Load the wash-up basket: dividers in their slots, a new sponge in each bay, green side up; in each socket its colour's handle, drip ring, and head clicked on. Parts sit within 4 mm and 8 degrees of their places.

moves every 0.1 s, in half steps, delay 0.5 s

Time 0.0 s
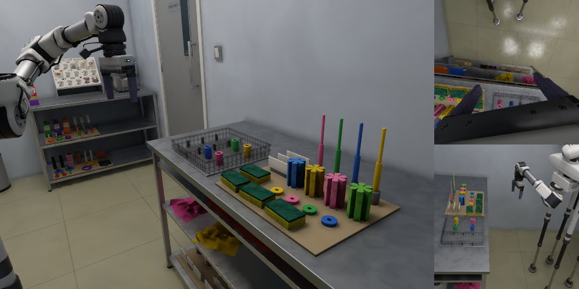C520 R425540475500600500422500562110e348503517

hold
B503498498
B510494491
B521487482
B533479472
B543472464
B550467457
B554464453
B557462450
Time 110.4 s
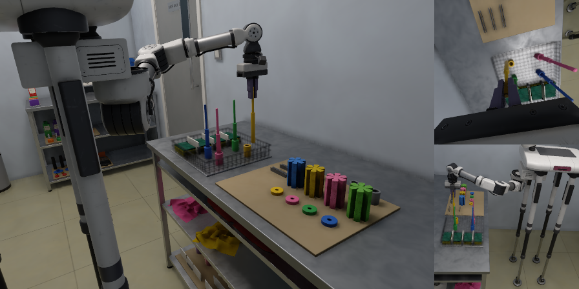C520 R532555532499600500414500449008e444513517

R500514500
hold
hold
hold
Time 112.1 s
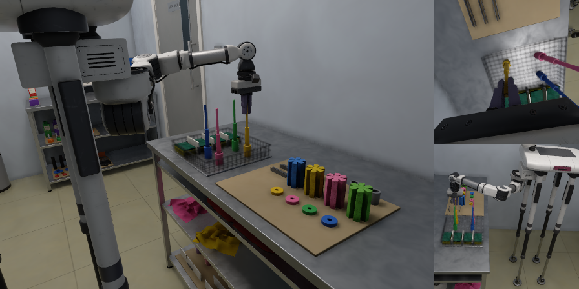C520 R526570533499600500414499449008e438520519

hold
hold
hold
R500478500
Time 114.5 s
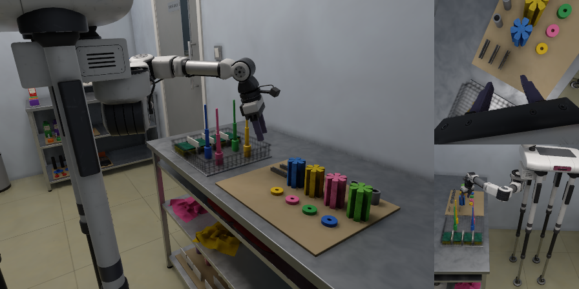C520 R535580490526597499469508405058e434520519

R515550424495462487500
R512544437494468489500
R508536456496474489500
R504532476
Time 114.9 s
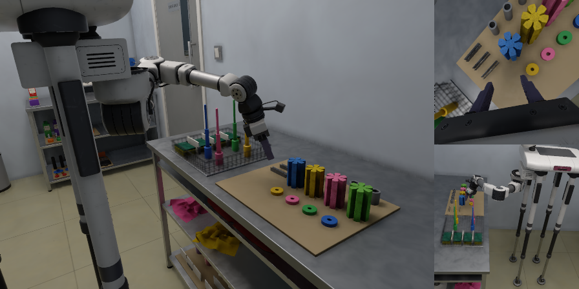C520 R539591472537593504499505400058e442522520

R504532486
R502522496
hold
R500500500
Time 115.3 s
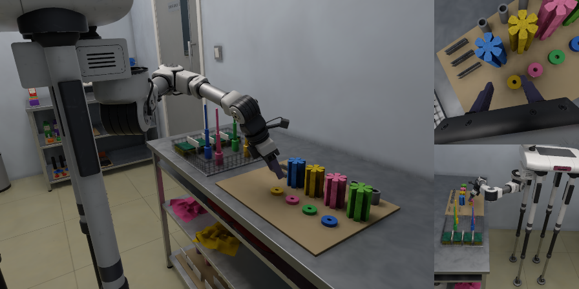C520 R541600459542590510520501402058e458529519

hold
hold
R500516500499498502500
R499532502
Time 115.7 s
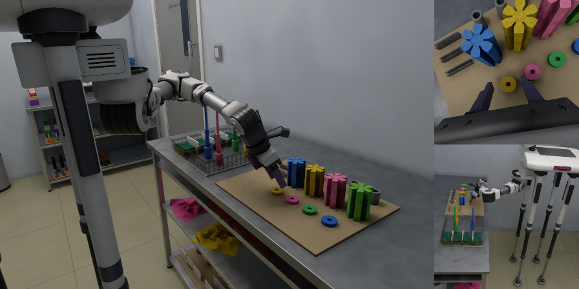C520 R542606456544589512526500404058e463535519

R498540499
R498534499500500500469
R500520500
hold
R500502500
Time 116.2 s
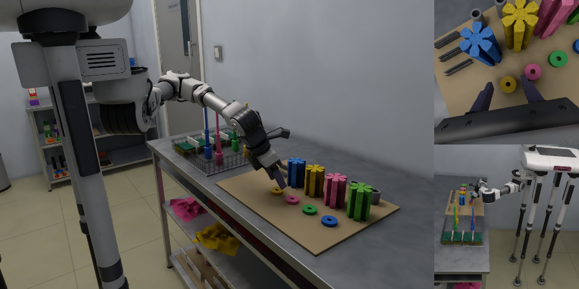C520 R542607455544589512527500404058e463535519

hold
hold
hold
hold
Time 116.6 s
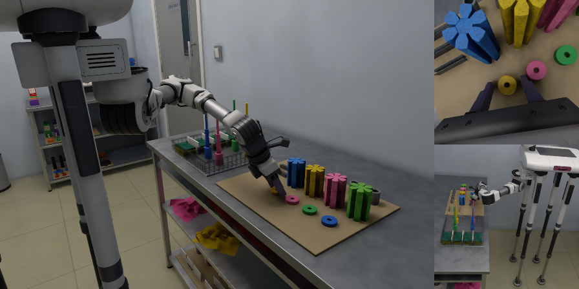C520 R542613455543589512527500404057e464540519

R499480502
R497456507
R493430527
R486418548
R480418572
R476426586
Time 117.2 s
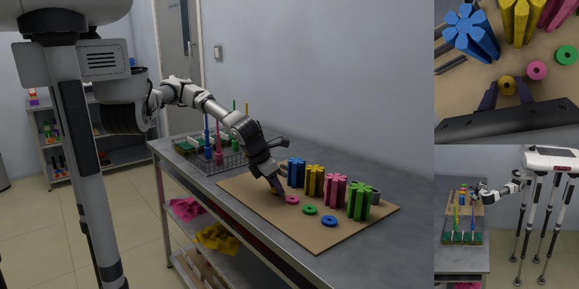C520 R542613455543589512527500404038e464540519

R473432593
R472434595
R473434593
R475434594
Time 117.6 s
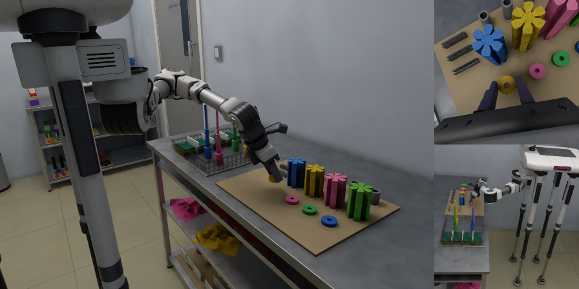C520 R541604459543589512527500404038e456532520

R475434594
R473434593
R473434593
R475434594
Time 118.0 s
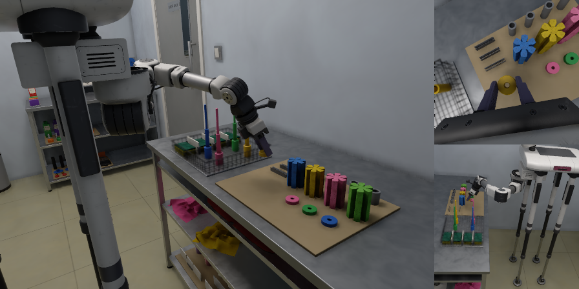C520 R535587478543589512527500404038e435523520

R475436594
R474436591
R474438587
R478444577
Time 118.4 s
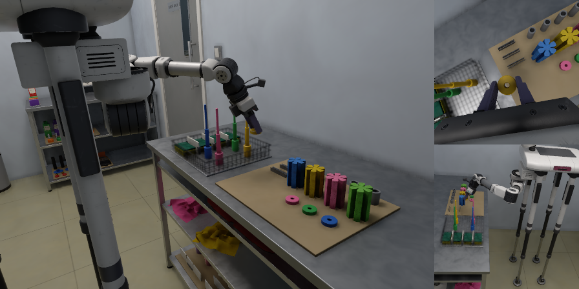C520 R531576494543590512527500404038e419520516

R482460562
R488476543
R493498525
R496512514
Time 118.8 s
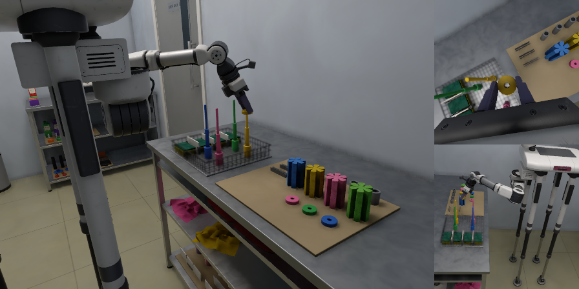C520 R525561515543590512527500404038e410519513

R499514506
hold
hold
R500500500
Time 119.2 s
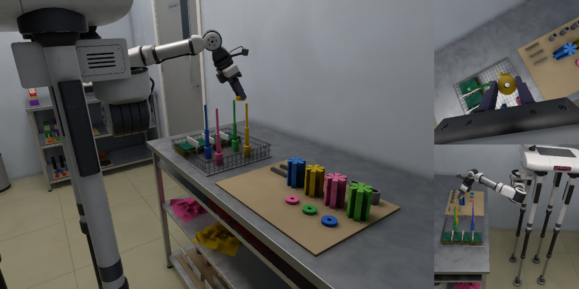C520 R521552528543590512527500404038e408518512

hold
hold
R513500506
R527500514503500499500
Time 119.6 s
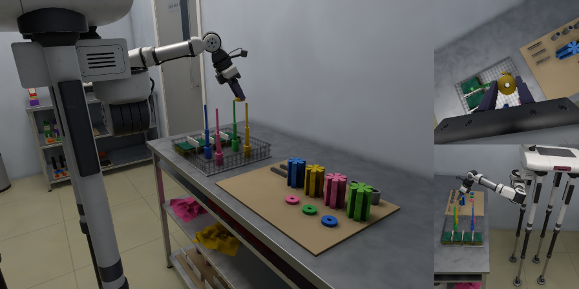C520 R521554530543590512527500404038e408519512

R534502517
R529506514
R518510508
R507516503
R502518501
R499518502
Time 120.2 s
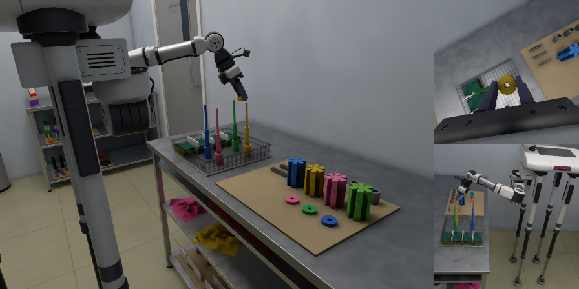C520 R523554531543589512527500404038e410519513

R500510500
hold
hold
hold
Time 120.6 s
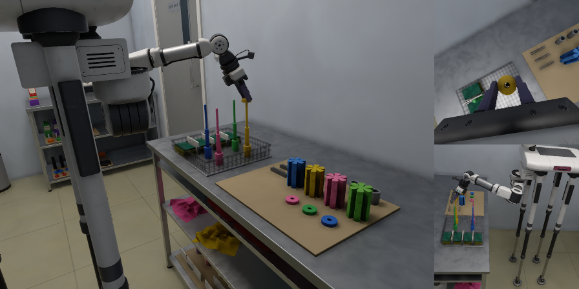C520 R527557533543589513527501404038e414519515

R500518500
R500540500
R499562502
R499574502
R499578502
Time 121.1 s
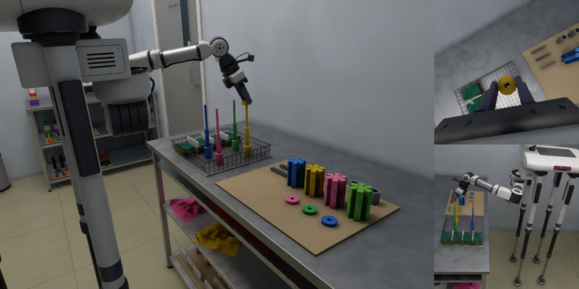C520 R527558533543589513527501404038e413520515

R500574500
R499556502
R498538499500500500520
R498520499
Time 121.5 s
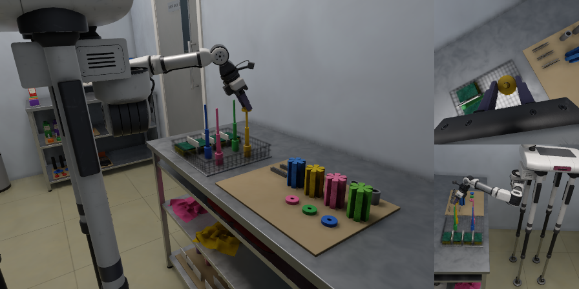C520 R527567533543589513527501404038e413523515

hold
hold
hold
hold
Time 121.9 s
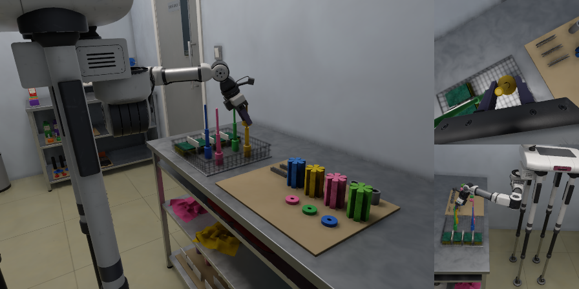C520 R527580533543589513527501404038e412530516

hold
hold
R492482499
R482462492
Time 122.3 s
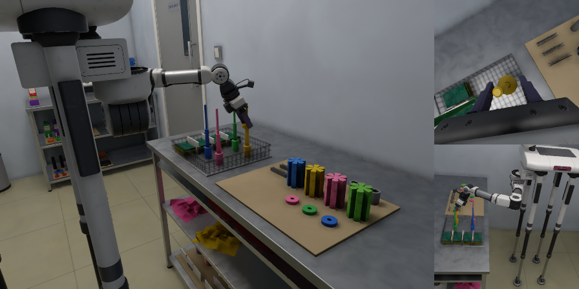C520 R527582533543589513527501404058e412531516

R470436478
R466426462
R482446431
R503480406
R518510392
R525522391
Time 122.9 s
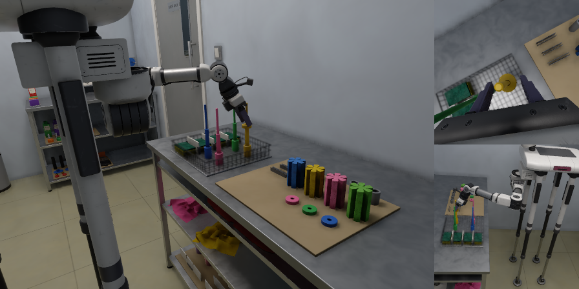C520 R526580533543589513527501404058e410530516

R527528392
R529530393497500501500
R530532393
R532536394
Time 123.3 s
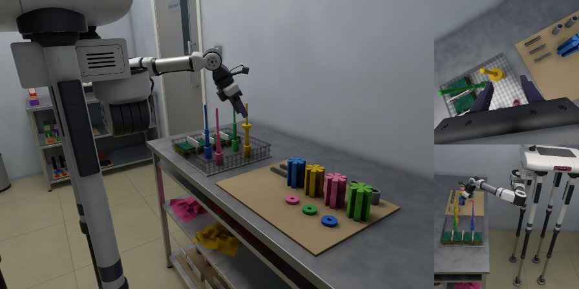C520 R522568520543589513527501404058e406523513

R535540398
R536542400
R539546404
R539550404
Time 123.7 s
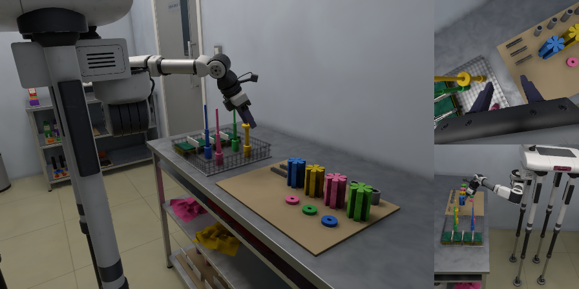C520 R527573499543589513527501404058e414519515

R542552407
R542554407
R543554410
R542554411
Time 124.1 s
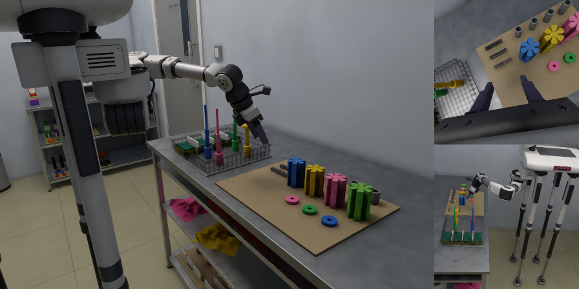C520 R534581478543589513527501404058e432518518

R538550423
R529544436
R517538460
R509532480
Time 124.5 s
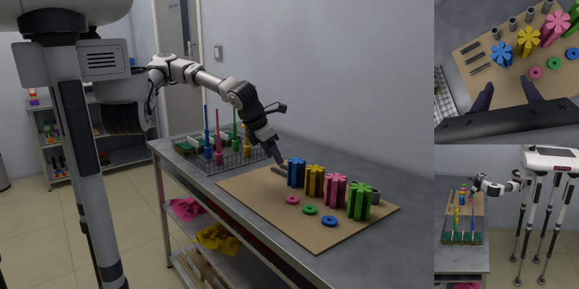C520 R542591460543589513527501404058e457521518

R502520494
hold
hold
hold
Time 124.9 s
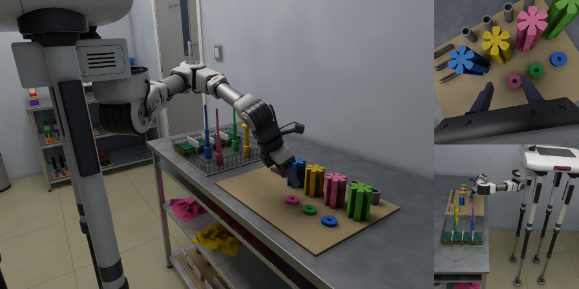C520 R549601444543589513527501404058e479528512

hold
R502518501
R501534503
R499540502
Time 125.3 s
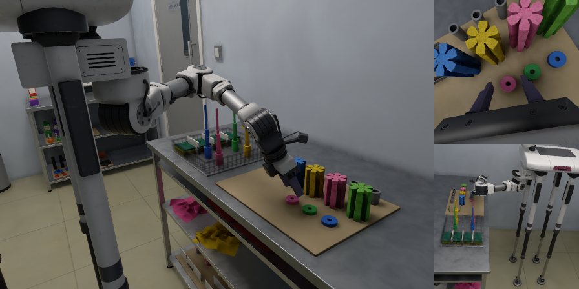C520 R550605441543589512527500404058e483531511

R500534500500500500469
R500522500
R500510500
hold
hold
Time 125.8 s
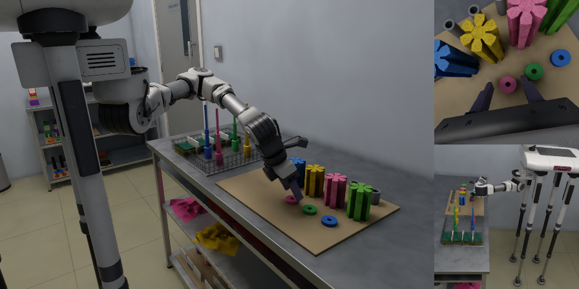C520 R550610442543589512527500404058e483533511

hold
hold
hold
R499480502
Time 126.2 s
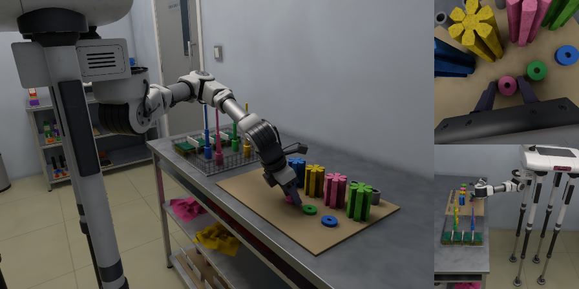C520 R551613441543589512527500404047e484536511

R496456505
R486432522e461450516
R475422544e433442524
R461424566e402442530
R453432580e380450531
R450440585e366458528
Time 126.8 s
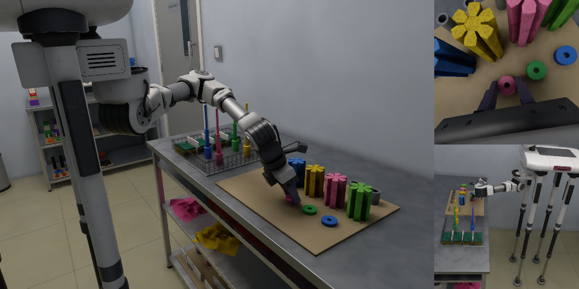C520 R550611442543589512527500404038e484536511

R450442585e365464516
R449442585
R449442585
R450442585
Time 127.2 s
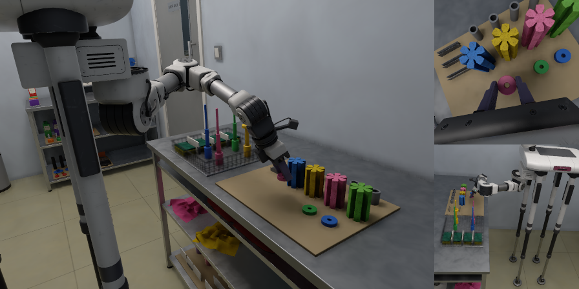C520 R544596451543589513527500404038e471525515

R450442585
R450442585
R450442585
R450442585
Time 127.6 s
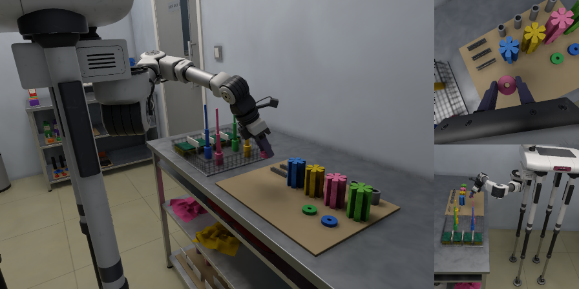C520 R534585468543589512527500404038e444518519

R450440585
R449440585
R451442584
R454448578
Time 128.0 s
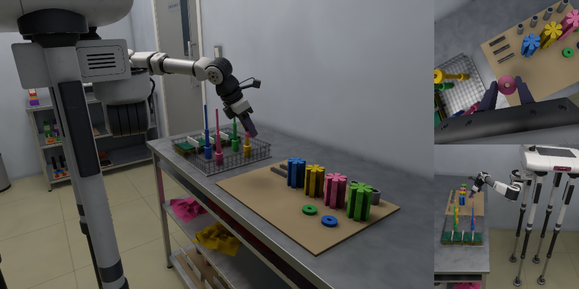C520 R524573485543589512527500404038e419516515

R460454568
R468466554503500499500
R477480538
R488500523
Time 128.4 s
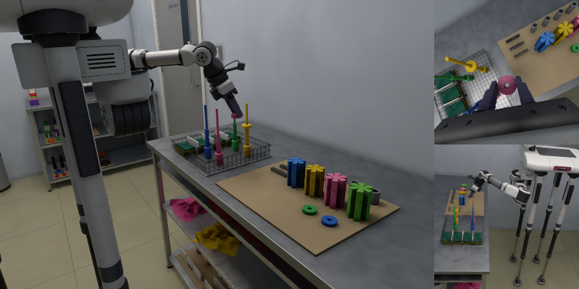C520 R514561502543589512527500404038e402517509

R494514513
R498514506
hold
hold
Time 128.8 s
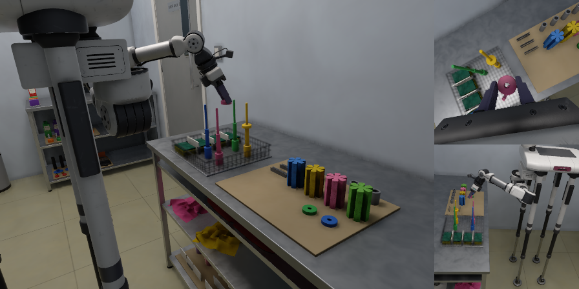C520 R506553515543589513527501404038e393519505

hold
hold
R486500498
R472500494497500501500
